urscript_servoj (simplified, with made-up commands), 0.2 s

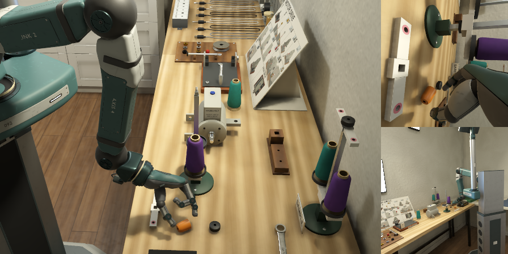R joints -23 65 128 -70 -57, 493 161 46, 65 -27 -71, 42 90 4, 29, tips 15 16 124, 15 77 126, 6 43 74. Torso joints 762. Base. Camera 914 -401 848, -46 65 -60, 81 58 0
servoj([-0.3987, 1.1345, 2.2270, -1.2158, -0.9935])
rq_move(178)
set_thumb([0.015, 0.016, 0.124])
set_index([0.015, 0.077, 0.126])
set_middle([0.006, 0.043, 0.074])
set_torso([0.762])
set_base([0.000, 0.000, 0.0000])

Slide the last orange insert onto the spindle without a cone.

servoj([-0.3964, 1.1202, 2.2259, -1.1792, -0.9732])
rq_move(179)
set_thumb([0.015, 0.017, 0.124])
set_index([0.015, 0.076, 0.126])
set_middle([0.006, 0.044, 0.074])
set_base([0.000, 0.000, -0.0003])
